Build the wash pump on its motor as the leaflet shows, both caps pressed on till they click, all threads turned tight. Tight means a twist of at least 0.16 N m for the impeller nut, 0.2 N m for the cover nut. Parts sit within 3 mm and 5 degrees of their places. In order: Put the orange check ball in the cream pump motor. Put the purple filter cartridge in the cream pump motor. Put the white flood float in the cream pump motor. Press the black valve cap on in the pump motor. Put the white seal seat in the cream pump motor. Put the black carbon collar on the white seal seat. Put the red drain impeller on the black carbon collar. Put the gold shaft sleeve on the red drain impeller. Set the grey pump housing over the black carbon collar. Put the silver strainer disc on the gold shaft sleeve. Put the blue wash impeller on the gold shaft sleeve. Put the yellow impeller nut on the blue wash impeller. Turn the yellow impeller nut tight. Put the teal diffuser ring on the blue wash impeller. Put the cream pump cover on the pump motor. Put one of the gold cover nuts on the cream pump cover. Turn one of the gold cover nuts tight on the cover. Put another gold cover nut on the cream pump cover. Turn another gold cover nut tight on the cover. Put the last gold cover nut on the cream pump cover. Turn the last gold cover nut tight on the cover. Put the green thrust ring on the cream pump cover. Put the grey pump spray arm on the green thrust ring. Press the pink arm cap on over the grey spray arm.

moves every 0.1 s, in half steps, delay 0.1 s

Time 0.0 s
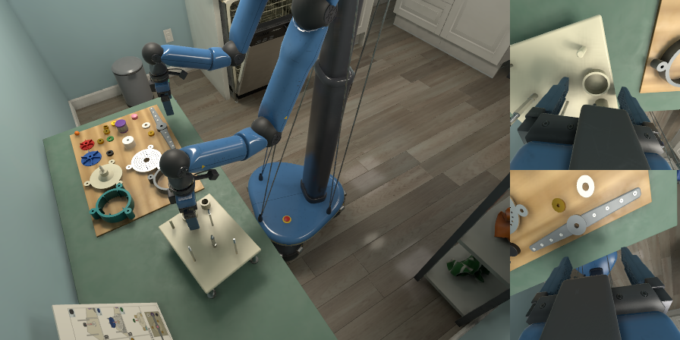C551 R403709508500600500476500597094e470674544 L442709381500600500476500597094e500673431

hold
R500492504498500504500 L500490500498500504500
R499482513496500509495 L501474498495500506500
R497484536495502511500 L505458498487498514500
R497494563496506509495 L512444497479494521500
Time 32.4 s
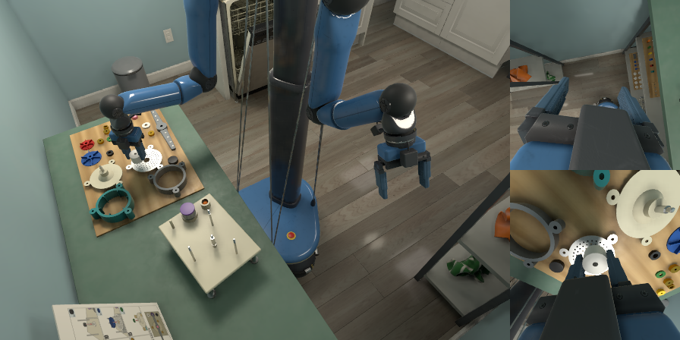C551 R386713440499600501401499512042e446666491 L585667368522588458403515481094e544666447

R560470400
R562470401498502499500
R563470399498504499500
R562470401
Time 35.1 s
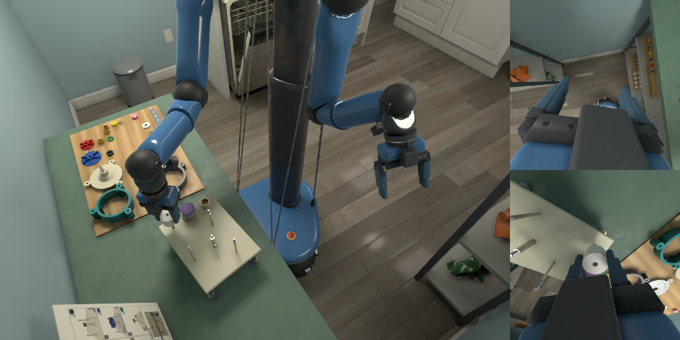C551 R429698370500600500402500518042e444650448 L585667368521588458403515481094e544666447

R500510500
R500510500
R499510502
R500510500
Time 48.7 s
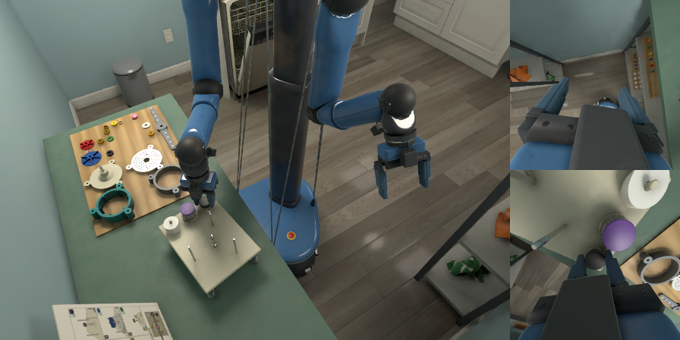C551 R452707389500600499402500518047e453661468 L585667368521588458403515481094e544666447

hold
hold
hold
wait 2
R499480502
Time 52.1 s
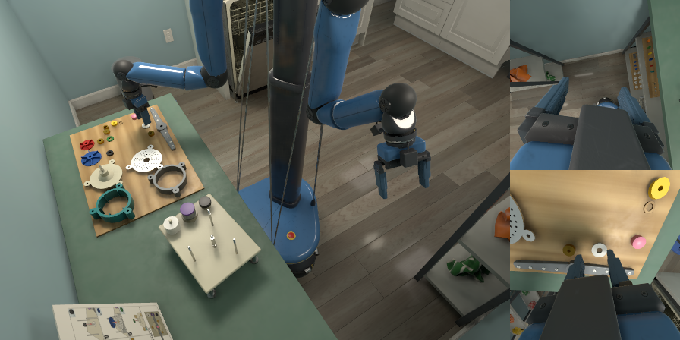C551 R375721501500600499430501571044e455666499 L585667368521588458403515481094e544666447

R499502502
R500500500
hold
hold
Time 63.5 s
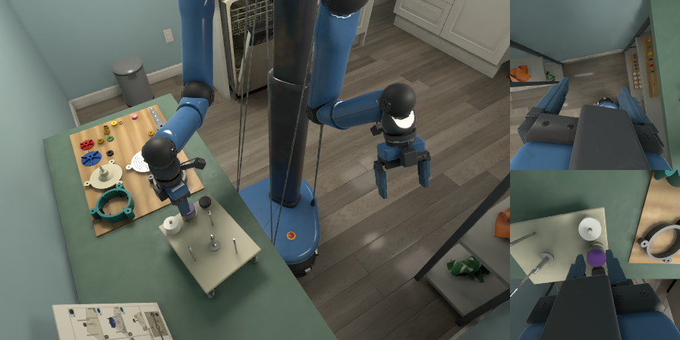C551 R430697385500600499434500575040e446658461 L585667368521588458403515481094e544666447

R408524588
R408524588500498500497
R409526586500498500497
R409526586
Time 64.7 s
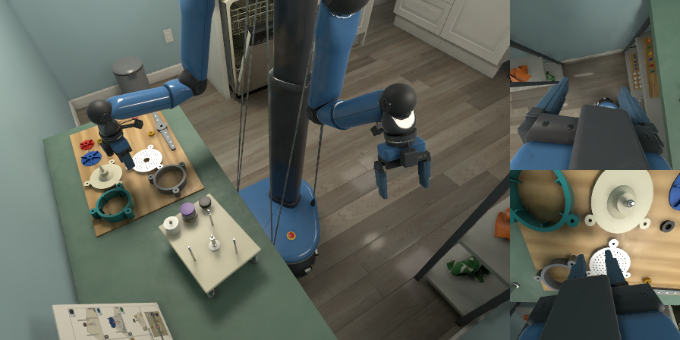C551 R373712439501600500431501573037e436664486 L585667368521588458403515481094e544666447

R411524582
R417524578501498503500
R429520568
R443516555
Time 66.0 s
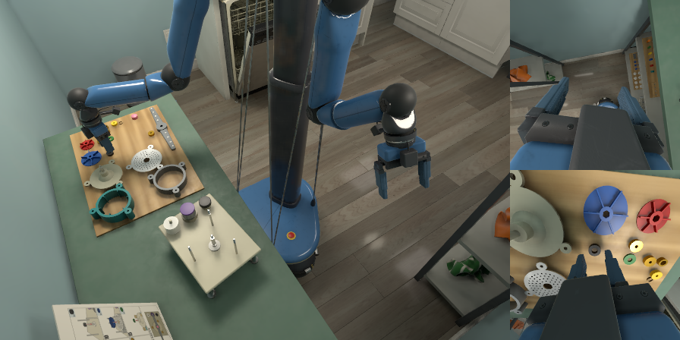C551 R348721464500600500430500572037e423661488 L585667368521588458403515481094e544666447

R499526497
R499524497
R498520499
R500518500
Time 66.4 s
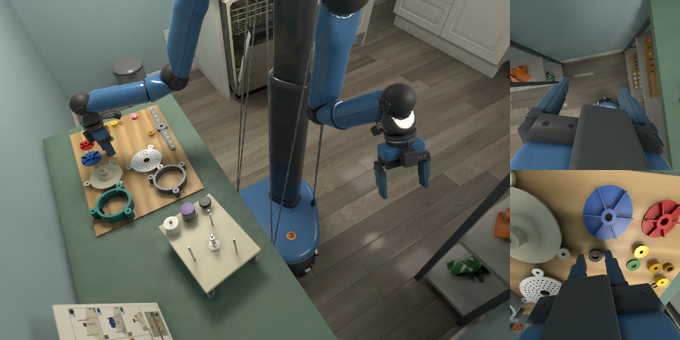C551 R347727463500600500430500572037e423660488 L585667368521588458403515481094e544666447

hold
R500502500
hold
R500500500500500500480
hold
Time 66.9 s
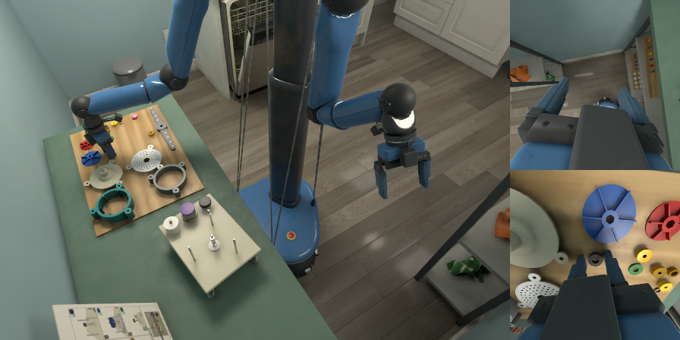C551 R347729463500600500430500572037e422660488 L585667368521588458403515481094e544666447

hold
hold
hold
hold
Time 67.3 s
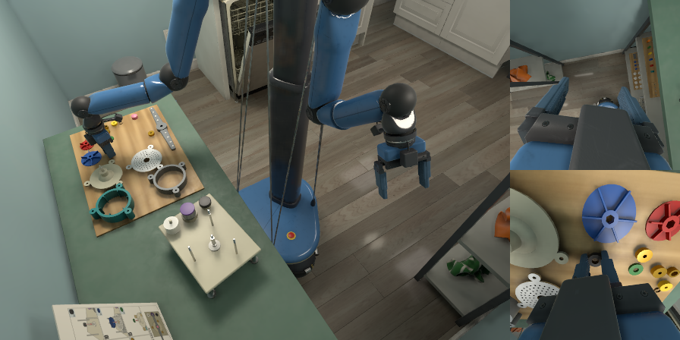C551 R347729463500600500430500572024e422660488 L585667368521588458403515481094e544666447

hold
R500498500500500500490
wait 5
R503484499
R506468496
R516464485
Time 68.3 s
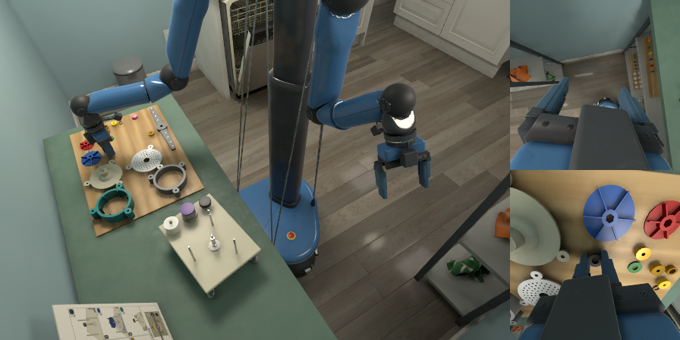C551 R348724462500600500430500572024e423661488 L585667368521588458403515481094e544666447

R531468472
R551474453
R567478436
R578476426
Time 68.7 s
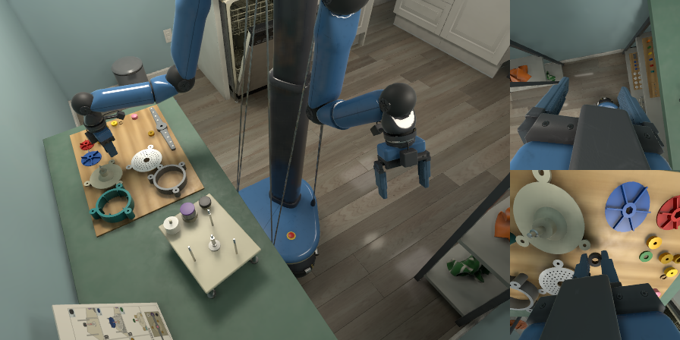C551 R358719453500600501430499572024e430663487 L585667368522588458403515481094e544666447

R583474422498502499500
R585474418
R586474419499502497500
R586474419
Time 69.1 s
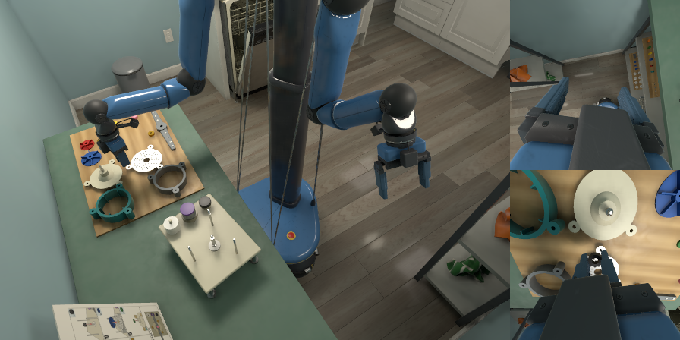C551 R377713435500600500431499573024e438664485 L585667368522588458403515481094e544666447

R587474417499502497500
R587474417500504500500
R585474416
R585472416499502497500
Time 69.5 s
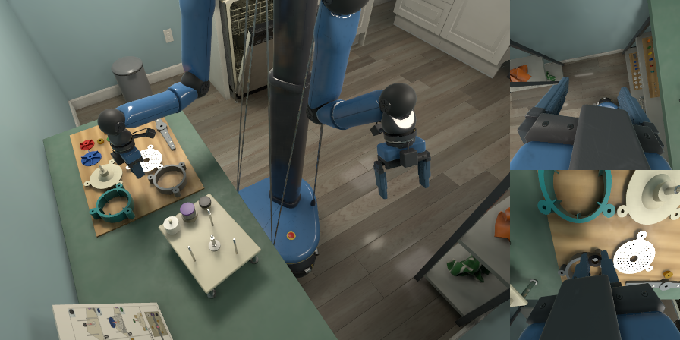C551 R398707415499600501433499574024e441664481 L585667368522588458403515481094e544666447

R585472416499502497500
R585474416
R587474417498502499500
R587474417
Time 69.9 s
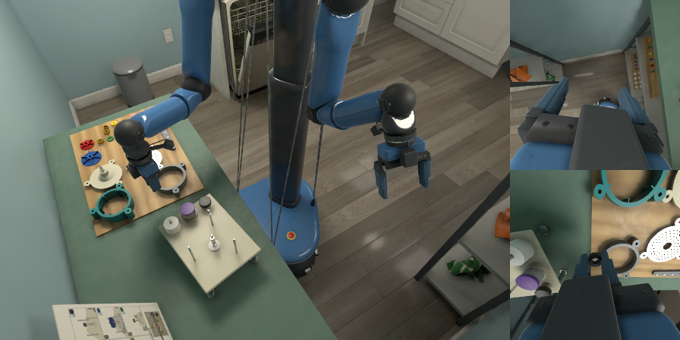C551 R417701396500600500434499575024e443661471 L585667368522588458403515481094e544666447

R587474417499502497500
R585476416
R585478416500502500500
R587480417
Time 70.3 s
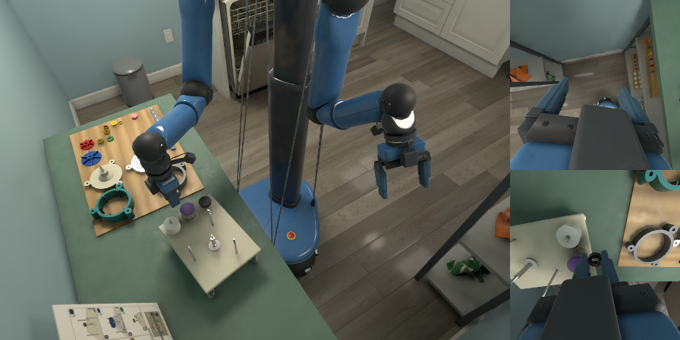C551 R434697380500600501435499576024e447656457 L585667368522588458403515481094e544666447

R587482417498502499500
R584484420
R579484424498502499500
R567486436
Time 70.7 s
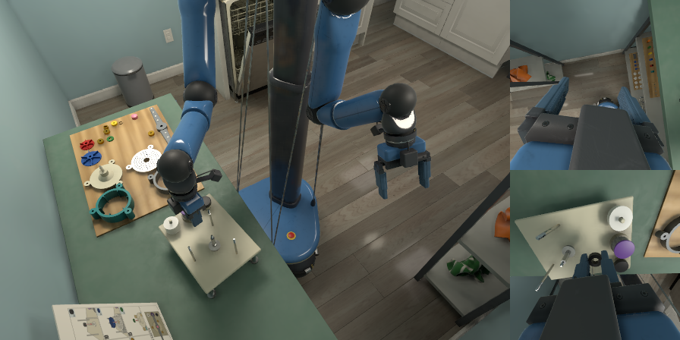C551 R452693363500600501436499577024e453646441 L585667368522588458403515481094e544666447

R552490449
R534498465
R518504480
R506504492
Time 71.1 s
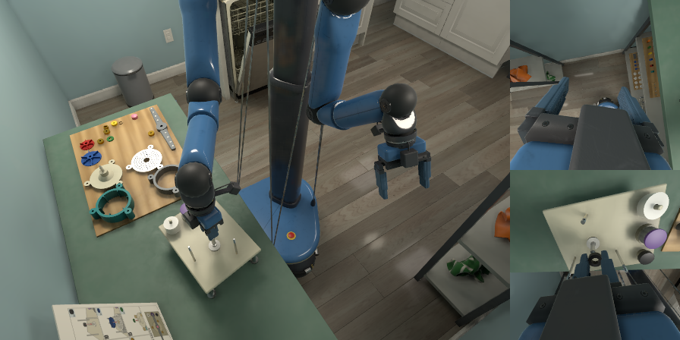C551 R461693354500600501436500577024e457639434 L585667368521588458403515481094e544666447

hold
hold
hold
hold
hold
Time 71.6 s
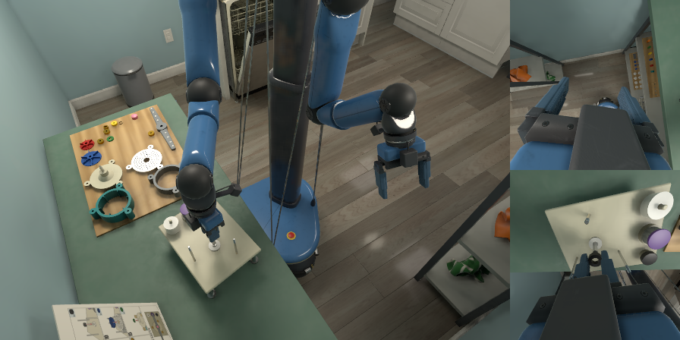C551 R461693354500600500436500577024e457639434 L585667368521588458403515481094e544666447

hold
R501502503
R501504503
R500506500498500499500
R500506500
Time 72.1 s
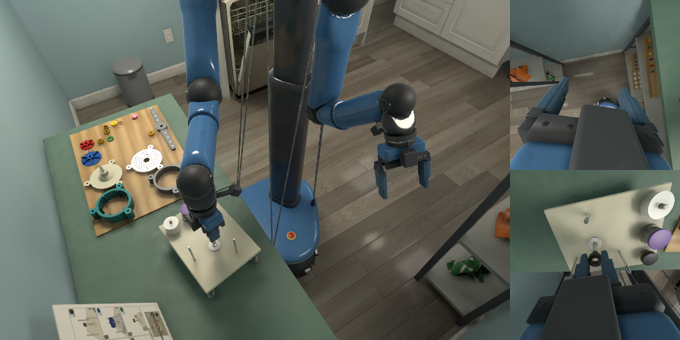C551 R461694354500600500436501577024e457640434 L585667368521588458403515481094e544666447

R499506502498500499500
R500508500
R500510500
R500508500
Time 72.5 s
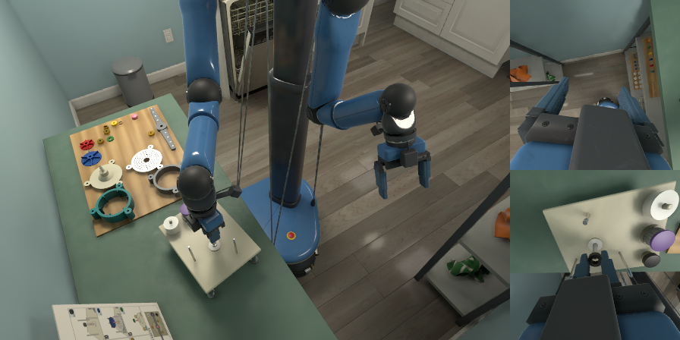C551 R461696354501600499436501577024e457640435 L585667368521588458403515481094e544666447

R500510500
R500510500
R500508500
R500510500
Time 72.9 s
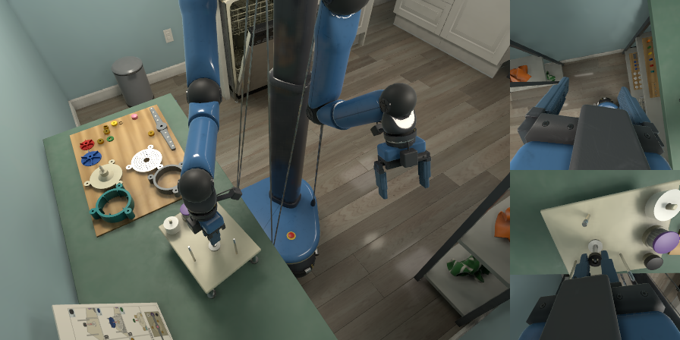C551 R461698354501600499436501577024e457640435 L585667368521588458403515481094e544666447

R499510502
R499510502
R500510500
R500510500
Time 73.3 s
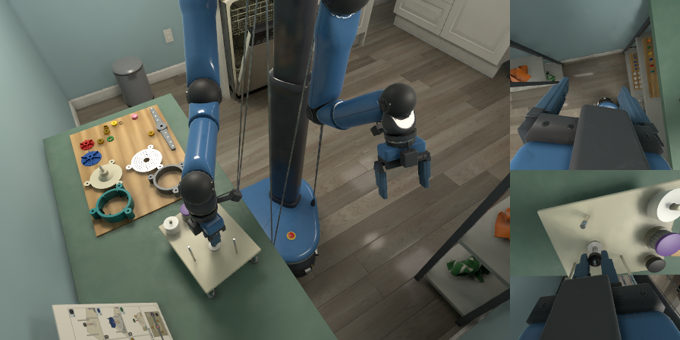C551 R461700355501600499436501577024e457641435 L585667368521588458403515481094e544666447

R500508500
R502510501
R502510501
R500510500
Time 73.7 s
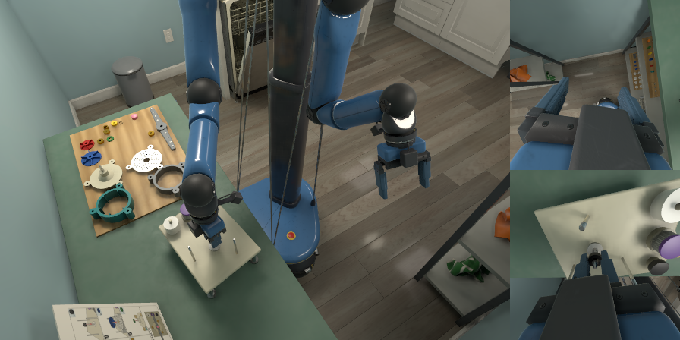C551 R461703355501600499436501577024e457640435 L585667368521588458403515481094e544666447

R500510500
R500510500
R500510500
R500508500
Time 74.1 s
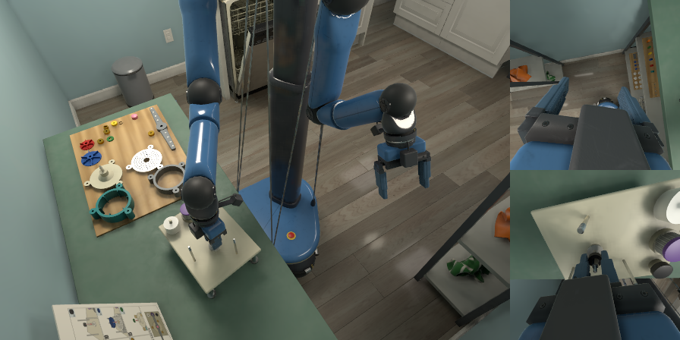C551 R461705354501600499436501577024e457640435 L585667368521588458403515481094e544666447

R499508502
R499510502
R500512500
R500510500
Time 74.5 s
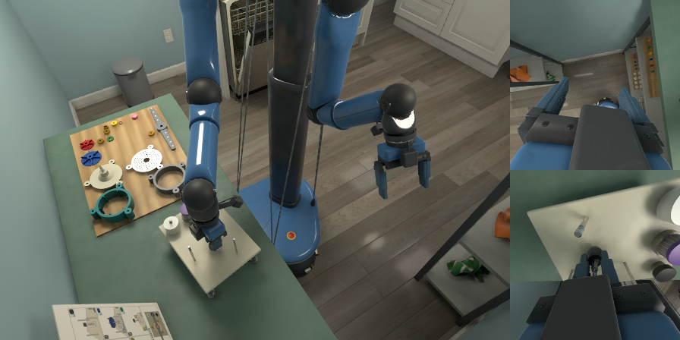C551 R461707354501600499436501577024e457640435 L585667368521588458403515481094e544666447

R500510500
R500510500
R500506500
hold
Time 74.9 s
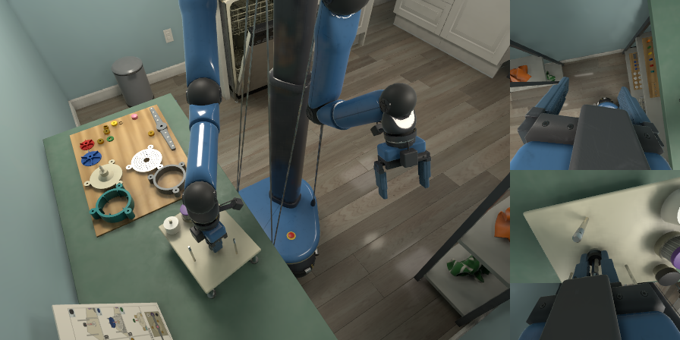C551 R461709354501600499436501577024e457640434 L585667368521588458403515481094e544666447

hold
R499500502500500500510
R499500502500500500508
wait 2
R500500500
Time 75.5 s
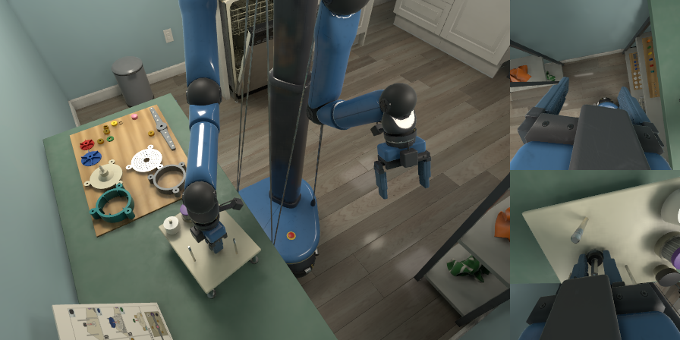C551 R461710355501600499436501577032e457640434 L585667368521588458403515481094e544666447

hold
hold
hold
R500482500
R500466500
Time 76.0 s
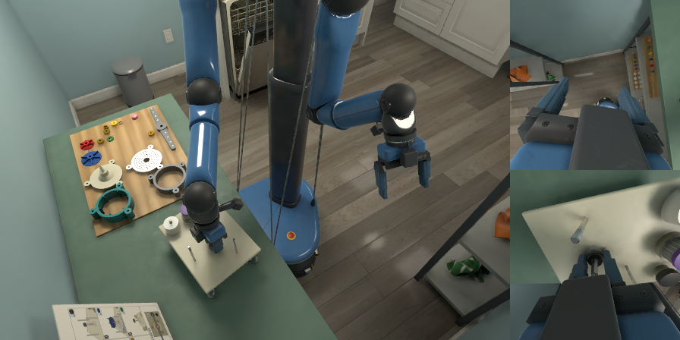C551 R461709355501600499436501577032e457640435 L585667368521588458403515481094e544666447

R500456500
R499450502
R499448502
R495452506
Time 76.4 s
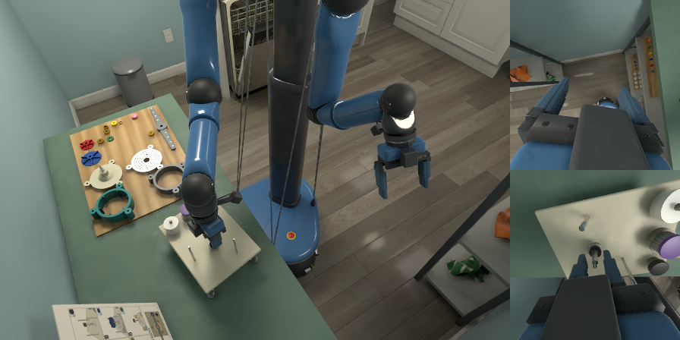C551 R461699355501600499436502577032e457641435 L585667368521588458403515481094e544666447

R477464520
R454480538500502500504
R431498558
R416510571502502501506
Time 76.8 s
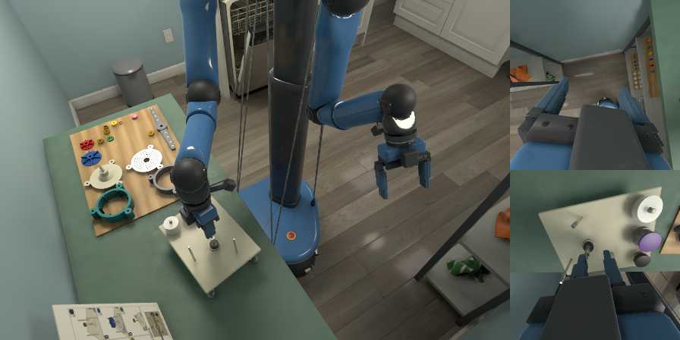C551 R454692360501600498437502577032e453647443 L585667368521588458403515481094e544666447

R411514578502504501500
R408514579
R408516579502504501500
R410516579502504501505
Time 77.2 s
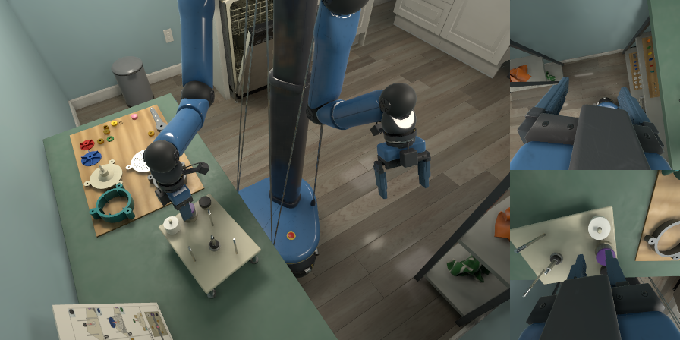C551 R434695377501600498438502579038e446656457 L585667368521588458403515481094e544666447

R410516579502504501500
R409516577
R409514577502504501500
R408514579502504501505
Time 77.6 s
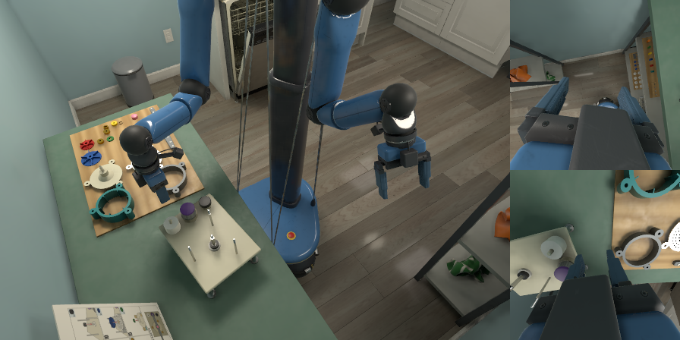C551 R414699395501600499440501580043e441660469 L585667368521588458403515481094e544666447

R409514577500504500500
R409516577500504500500
R409516577502504501500
R409514577501504503505
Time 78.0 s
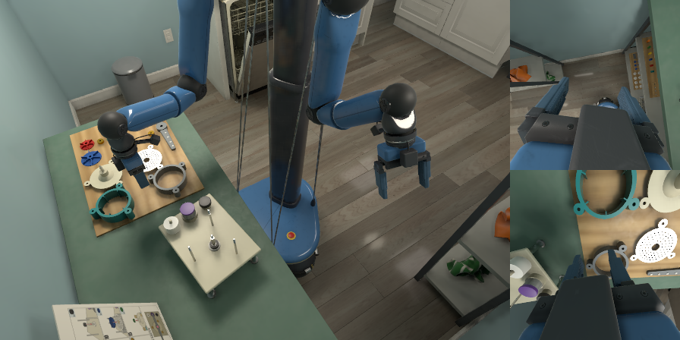C551 R394702412501600499443502582048e438662477 L585667368521588458403515481094e544666447

R409514577501504503500
R408514579502504501500
R408514579502504501500
R409514577501504503505
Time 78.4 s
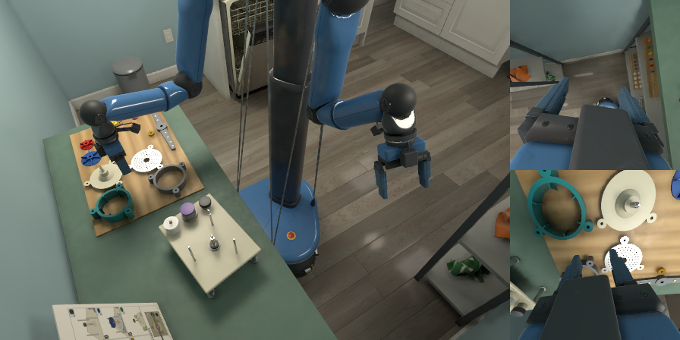C551 R374705429501600499445501584053e432662481 L585667368521588458403515481094e544666447

R407516576501504503500
R407520576
R409522577502502501500
R409522577502504501504
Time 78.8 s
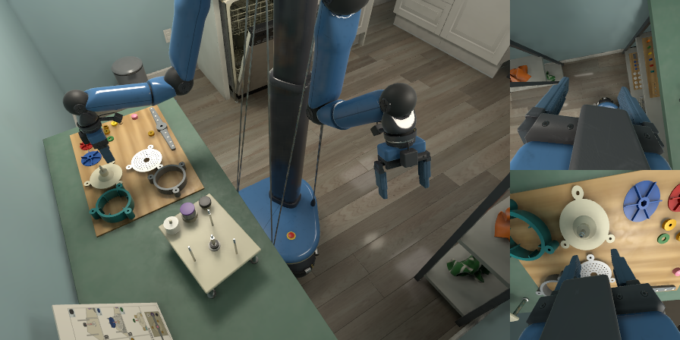C551 R352710449501600500448501585058e423660484 L585667368521588458403515481094e544666447

R408524574
R410526575501504503500
R413526572
R420524568499502502504
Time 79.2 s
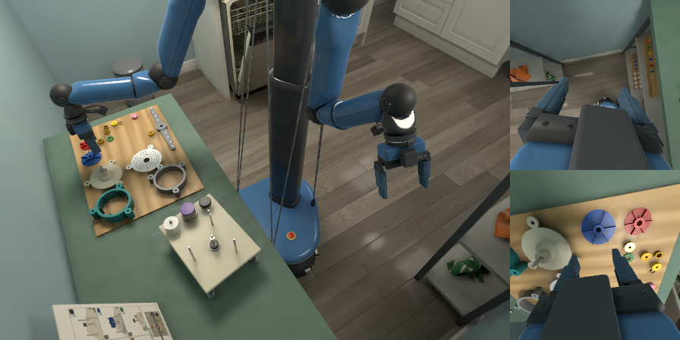C551 R335715463501600500450500586062e410654486 L585667368521588458403515481094e544666447

R432520556500502500500
R444516545502502501500
R462516529501502503500
R480516515
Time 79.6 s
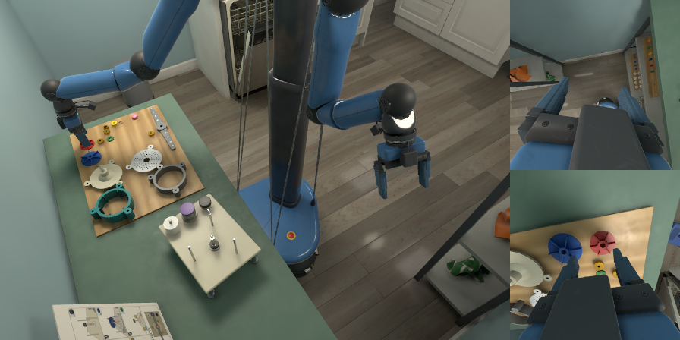C551 R321719475501600500451500587066e398646489 L584667368521588458403515481094e544666447

R493508506
R497500501
hold
hold
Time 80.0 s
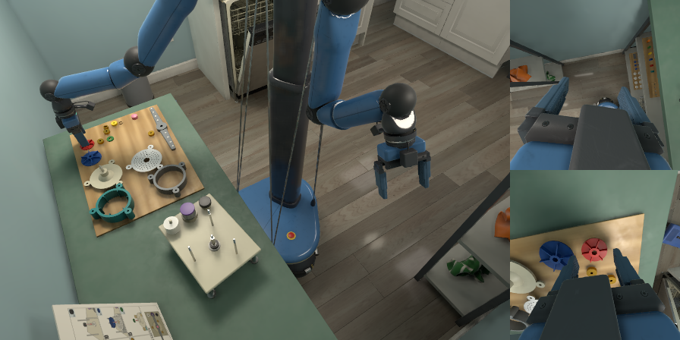C551 R320721476500600500451500587066e397645489 L585667368521588458403515481094e544666447

hold
R501510498
R501522498
R501526498
R501524498
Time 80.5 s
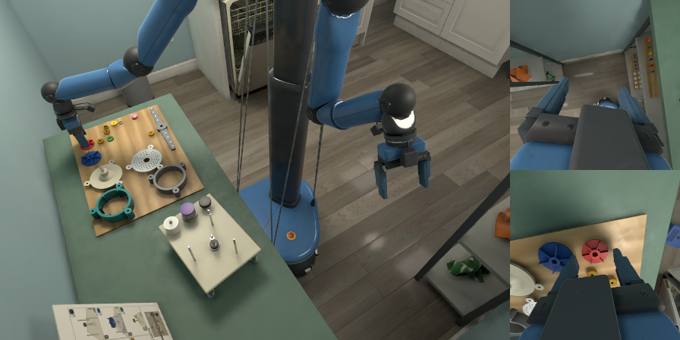C551 R320724476500600500451500587066e396644489 L585667368521588458403515481094e544666447

R500520500
R500516500
R500510500
hold
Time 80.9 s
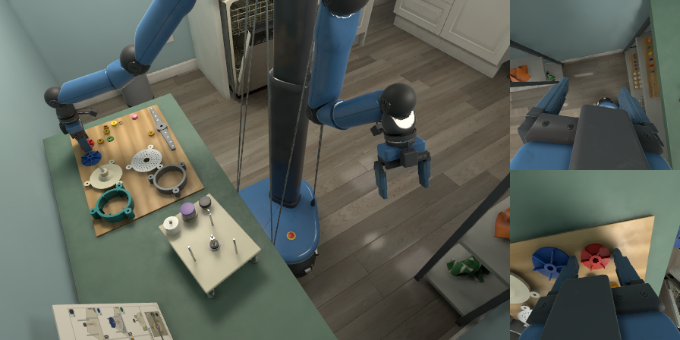C551 R320729476500600500451500587066e394643488 L585667368521588458403515481094e544666447

hold
R502498501500500500480
hold
hold
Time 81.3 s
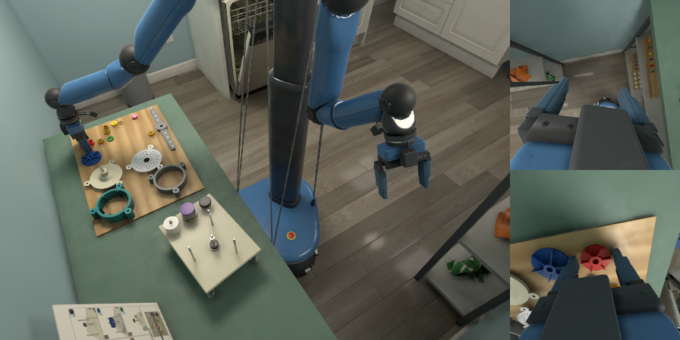C551 R320729476500600500451500587066e394643489 L585667368521588458403515481094e544666447

hold
hold
hold
hold
